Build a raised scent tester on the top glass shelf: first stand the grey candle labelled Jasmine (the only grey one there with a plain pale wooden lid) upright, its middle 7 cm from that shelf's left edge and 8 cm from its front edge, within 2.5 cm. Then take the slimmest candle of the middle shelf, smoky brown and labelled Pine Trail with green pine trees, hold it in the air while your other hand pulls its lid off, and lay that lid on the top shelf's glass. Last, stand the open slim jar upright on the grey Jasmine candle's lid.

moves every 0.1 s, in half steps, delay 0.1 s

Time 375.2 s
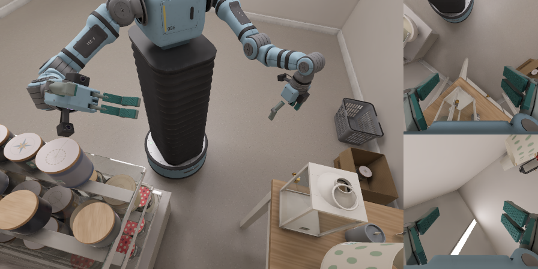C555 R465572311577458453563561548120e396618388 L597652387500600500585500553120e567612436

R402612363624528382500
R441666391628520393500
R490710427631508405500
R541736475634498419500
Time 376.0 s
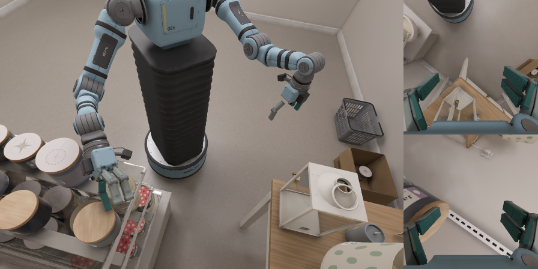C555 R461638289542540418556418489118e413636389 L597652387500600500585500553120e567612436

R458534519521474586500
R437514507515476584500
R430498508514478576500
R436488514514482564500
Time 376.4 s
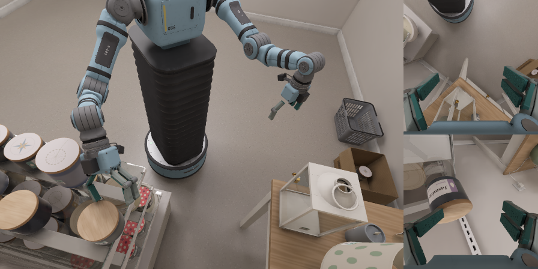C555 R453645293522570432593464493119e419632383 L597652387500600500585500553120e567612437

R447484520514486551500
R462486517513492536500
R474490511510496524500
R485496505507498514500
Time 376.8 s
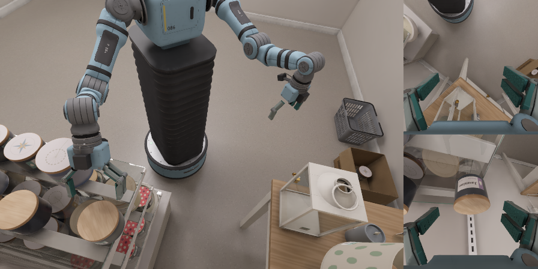C555 R443642296504580440600496501120e422628380 L597652388500600500585500553120e567612436

hold
hold
hold
hold
hold
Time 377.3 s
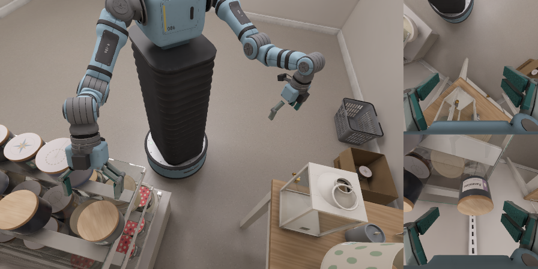C555 R442642297501581442600500502120e423627379 L597652387500600500585500553120e567612436

R500498500
hold
hold
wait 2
R512524485507498501500
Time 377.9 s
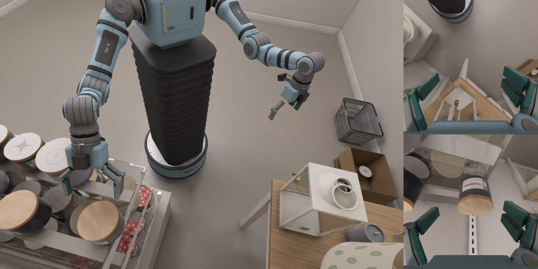C555 R442642297501581441600500502120e423627379 L597652387500600500585500553120e567612436

R521552467513496500500
R520570456512496501500
R510574453
R502564459
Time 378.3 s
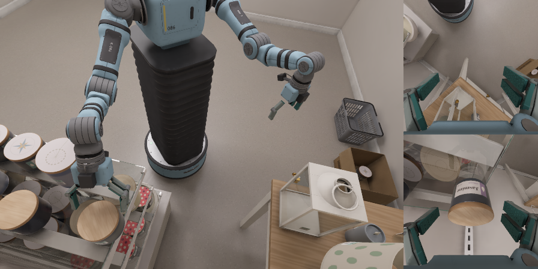C555 R445651291502585448600500504120e431624376 L597652388500600500585500553120e567612436

R499548467
R500536473
R500528478
R502518486
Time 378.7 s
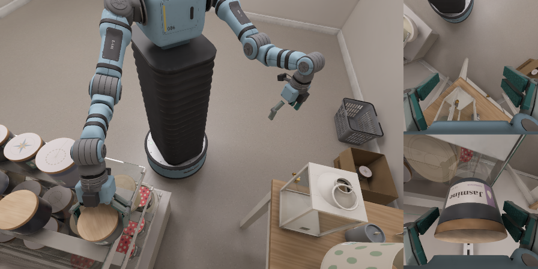C555 R445663283502585448600500504120e437619373 L597652387500600500585500553120e567612436

R501506493
hold
R499500498
R500500500499500498466
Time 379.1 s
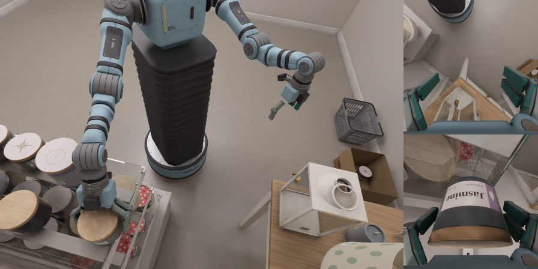C555 R446665281502585447600500504120e439616372 L597652387500600500585500553120e567612436

hold
hold
hold
hold
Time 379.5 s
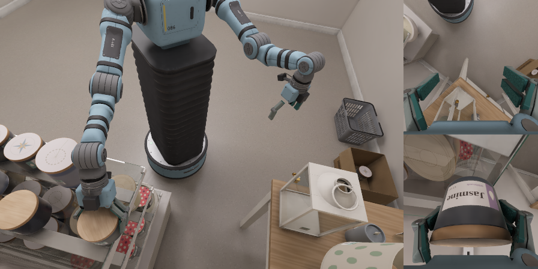C555 R445664281502585447600500504102e439616372 L597652388500600500585500553120e567612436

R500506500500500500500
R500504500500500500490
R499494503500500500490
R501482506500500500490
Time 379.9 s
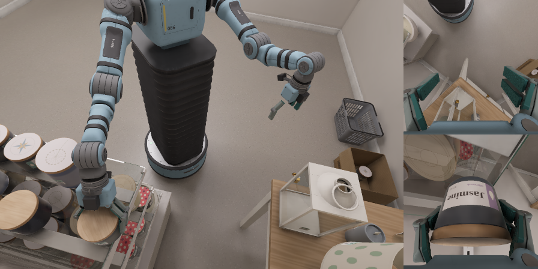C555 R445664281502585447600500504102e439617372 L597652388500600500585500553120e567612436

R501474506
R500474509
R500480509
R501484506
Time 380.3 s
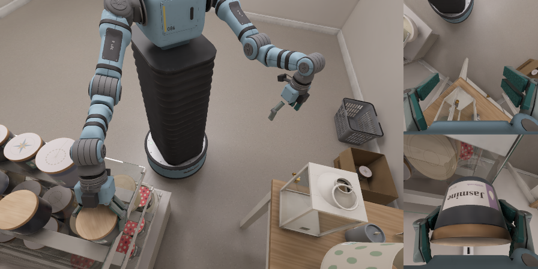C555 R445661282502585447600500504102e437619373 L597652387500600500585500553120e567612436

hold
hold
hold
hold
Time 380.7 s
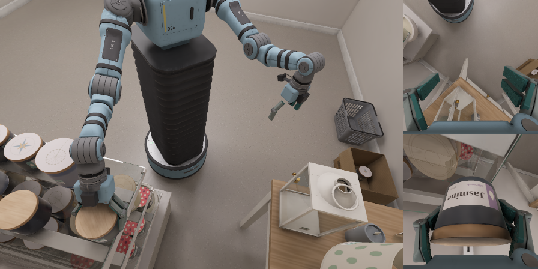C555 R445660283502585447600500504102e437619373 L597652387500600500585500553120e567612436

R502490504
hold
R500490504
hold
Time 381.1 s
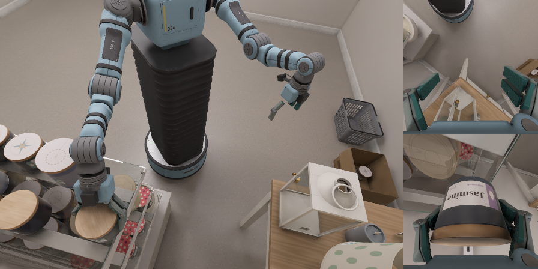C555 R446660283502585447600500504102e437619373 L597652387500600500585500553120e567612436

hold
hold
R501480533500510500500
R502470566500522500500
R499476597500528500500
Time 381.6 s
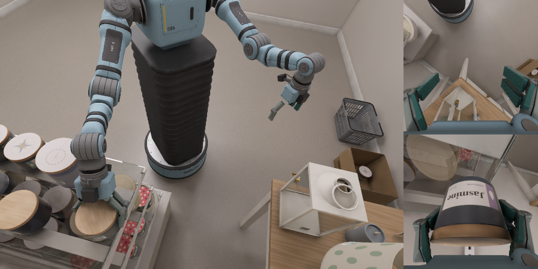C555 R446657287499584446600500499102e436621374 L597653387500600500585500553120e567612436

R499492606502530499500
R498508604504530500500
R497520596504528500500
R498526572504520500500
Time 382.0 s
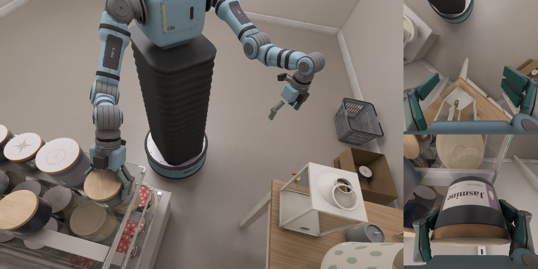C555 R445656307488584447598499478102e428636384 L597652388500600500585500553120e567612436

R500526549504514500500
R502528530504508500500
R502526517
R503514510
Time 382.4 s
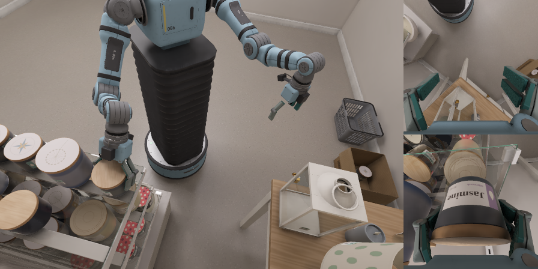C555 R445662316484585449595500470102e426642390 L597652387500600500585500553120e567612436

R501502506
hold
hold
R501502502502500499518
hold
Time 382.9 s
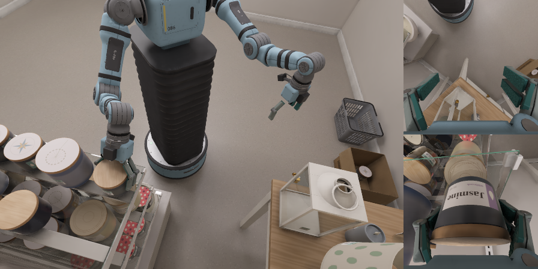C555 R445664317484584449595500470102e426643391 L597652387500600500585500553120e567612436

hold
hold
R500500504
R507494532497500499500
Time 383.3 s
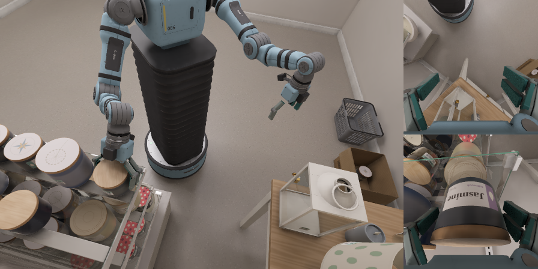C555 R445664317484585450595500470120e426643391 L597652388500600500585500553120e567612436

R515488562495498498500
R514492587487494497500
R507504599484490495500
R489524599485490496500
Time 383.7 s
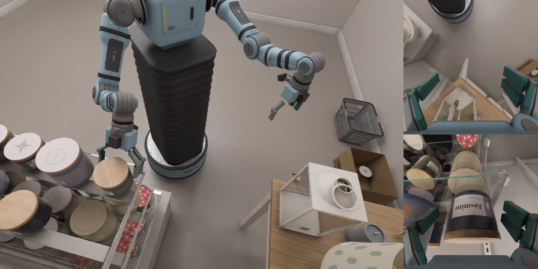C555 R447662325485583446596498471120e422648398 L597652387500600500585500553120e567612436

R472540592487490500500
R458556573486492503500
R447568556482494505500
R438574542477498507500
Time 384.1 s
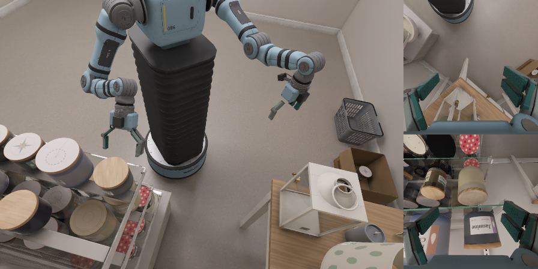C555 R443669346491574434598493479120e403650417 L597652388500600500585500553120e567612436

R431574532473498509500
R427574523472500512500
R425574520473504513500
R426568513473508513500
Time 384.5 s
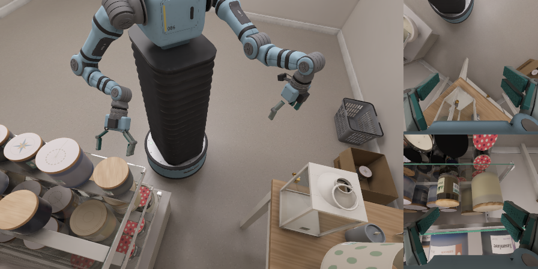C555 R431683352489562423598495481120e391646438 L597652388500600500585500553120e567612436

R428564507475510513500
R442548505480506510500
R462532504486502507500
R479516504491500504500
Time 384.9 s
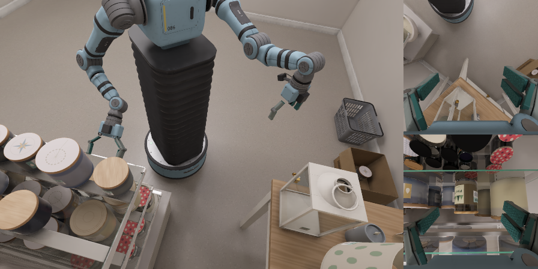C555 R415698354480545413597499477120e393647448 L597652388500600500585500553120e567612436

R490508503
hold
hold
hold
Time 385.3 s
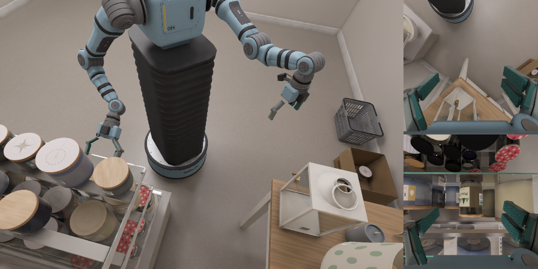C555 R412700355479541411597500477120e393647449 L597652388500600500585500553120e567612436

hold
hold
R499502498
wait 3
R494506470500500500491
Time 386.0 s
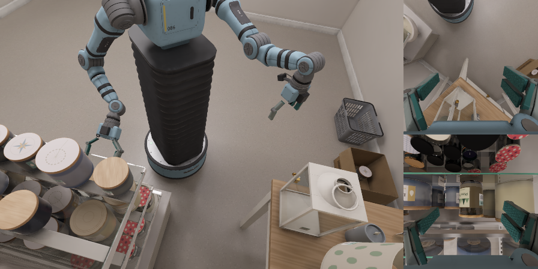C555 R412700354479541411597500477120e393648449 L597652387500600500585500553120e567612436

R487514439500500500479
R483518421
R482518420500500500493
R484514432
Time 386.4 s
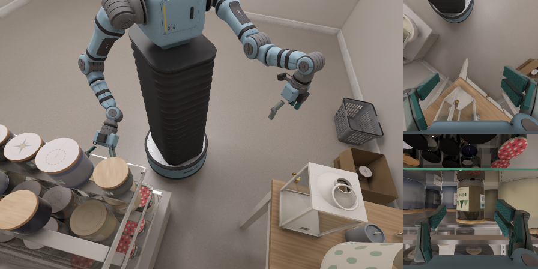C555 R410702346479540411597500477099e396650440 L597652388500600500585500553120e567612436

R486510446
R490506458
R492504466
R494502479
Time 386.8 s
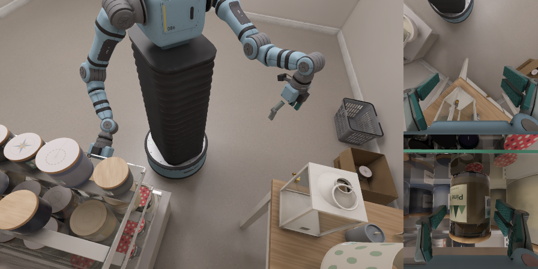C555 R407706331479540411597500477097e400652431 L597652387500600500585500553120e567612436

R497500490
R499500498
hold
hold
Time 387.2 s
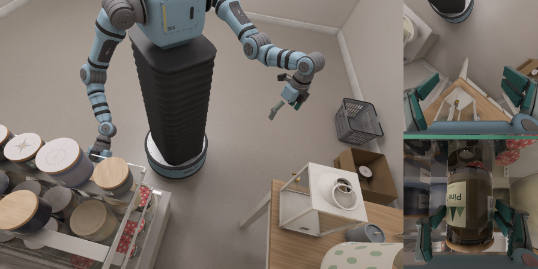C555 R406706328479541411597500477097e400652428 L597652387500600500585500553120e567612436

R500500500500500500466
hold
hold
hold
hold
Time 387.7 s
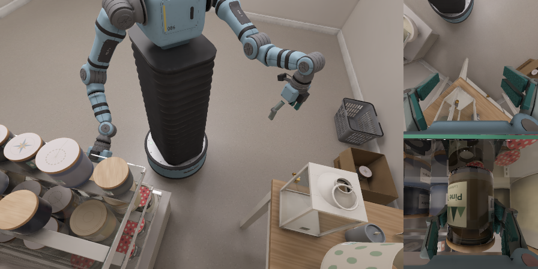C555 R406706328479540411597500477078e401652428 L597652388500600500585500553120e567612436

hold
R502492504500500500490
R503482510500500500490
R503478510500500500490
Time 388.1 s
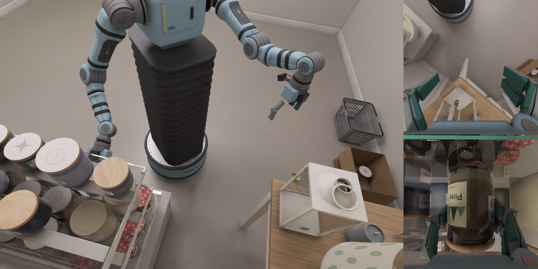C555 R406706329479541411597500477077e400652428 L597652387500600500585500553120e567612436

hold
R501490502
hold
hold
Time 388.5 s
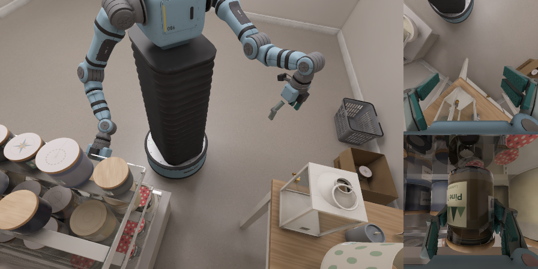C555 R407703330479541411597500477077e398650429 L597652387500600500585500553120e567612436

R501496502
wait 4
R501496502
hold
hold
R508496538 L490510494490506503500
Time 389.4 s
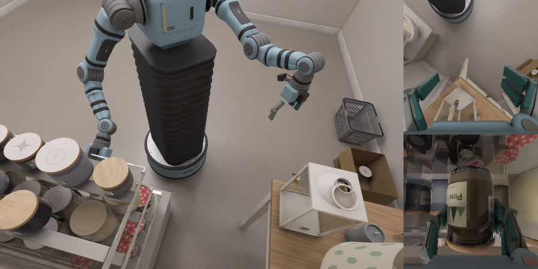C555 R407703330479541411597500477077e398650430 L597652387500600500585500553120e567612436

R517494574 L479522484479514504500
R525494599 L470528481472520503500
R530494604 L467528483469520505500
R548492599498494501500 L465530484467522505500
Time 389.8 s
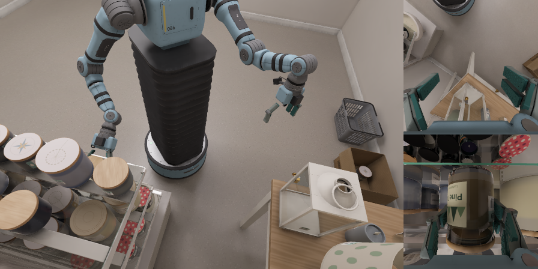C555 R410702345479541411597500477077e395649439 L592656384498599486590508543120e565620439

R567486580500486500500 L465530484467522505500
R590478542500474500500 L463530485467520505500
R608470511500466500500 L461532484467520505500
R615468494501462497500 L460530487466520504500
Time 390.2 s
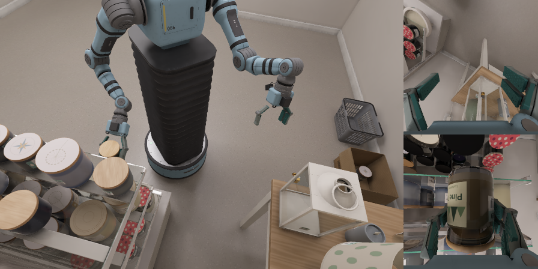C555 R425699359490541410599501489077e398650454 L584662380492593464595519526120e561634446

R618466494501460497500 L458526488466522504500
R619464496501458497500 L459524489464522505500
R615464498499460498500 L461524493465520506500
R620464498499458498500 L457524495465520506500
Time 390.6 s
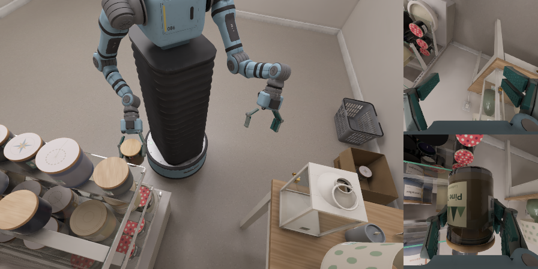C555 R446694358511543410599501512077e405654456 L577667377484584447597523508120e557644454

R618466499499458498500 L456524493466520504500
R616466500499456498500 L454524494466522504500
R616464500498456496500 L453524495464520505500
R614466501498456496500 L453520496464520505500
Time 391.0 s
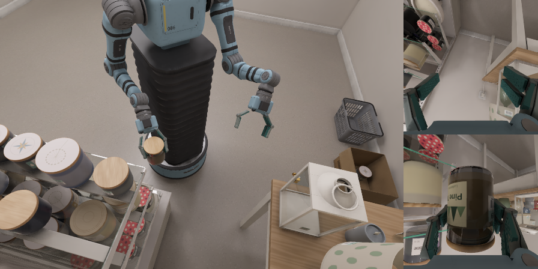C555 R473687358537543418591501542077e415659455 L567673375472567431596525485120e553652463

R614466503498454496500 L453520499464520505500
R610468505500456496500 L453520501466520504500
R608470506500456496500 L451522500466520504500
R608472506498456496500 L449522501464518505500
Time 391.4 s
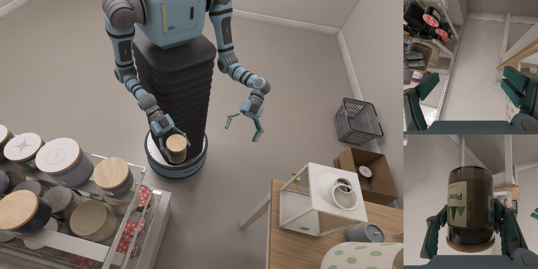C555 R496682358560542432575500566077e427663449 L557677375460548422592520466120e548657470

R604472506499456498500 L450520503466518504500
R600472508499458498500 L450520503466518504500
R593474507501462497500 L452518502466518504489
R577478506501468497500 L450520503466518504500
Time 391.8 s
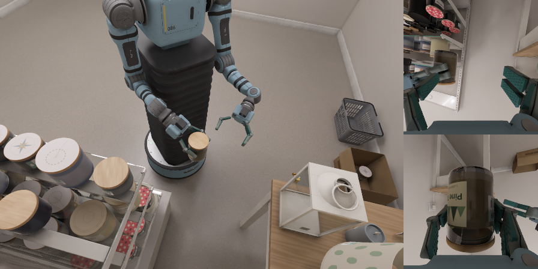C555 R515678359575541449556501583077e440664439 L547681375450530419587513452120e545659473

R554482504499478498500 L453518504468516503484
R526488503499488498500 L462514504476512501500
R508490503 L472508503485508501500
R499494503 L483504502491506500500
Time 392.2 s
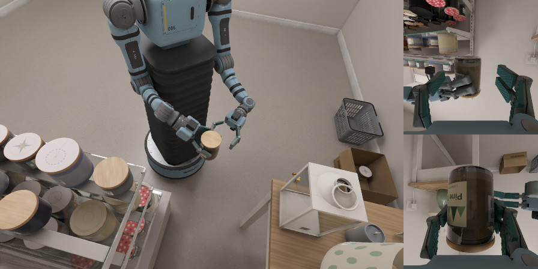C555 R528676360583541463541500591077e449663432 L537685375441509420580501440102e543658470

hold
hold
hold
L501500502
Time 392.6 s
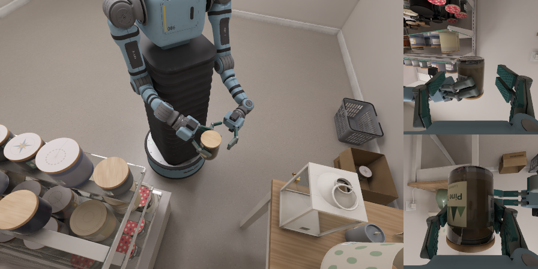C555 R527675360583541463541500591077e448663432 L536685375439507421579499439102e543657468

hold
hold
L499498503
hold
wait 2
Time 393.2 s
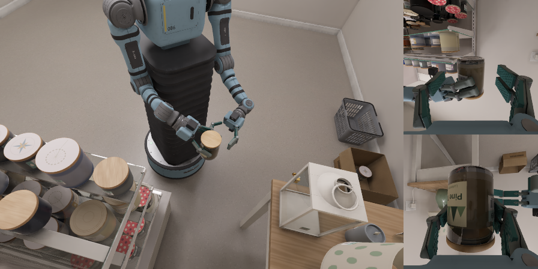C555 R527675360583541463541500591077e448663432 L536685375439507421579500439102e543658469

L481500476
L460502451
L452504441
L456504444
L465504457
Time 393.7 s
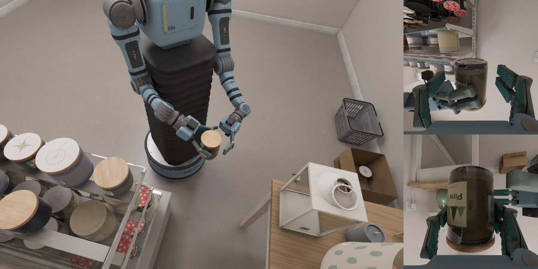C555 R528675360583541463541500591077e449663432 L531685368439506421579500439102e542654460

L473502469
L484502481
L495502489
hold
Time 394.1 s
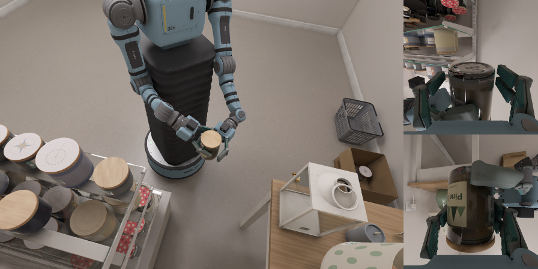C555 R527675360583541463541500591077e449663432 L524686360439507421579500439102e542648452

hold
hold
L498498501502500499461
hold
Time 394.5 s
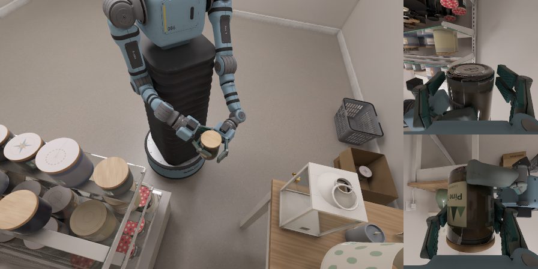C555 R527675360583541463541500591077e448663432 L524686359439507421579500439102e543647451

hold
L499500503
hold
hold
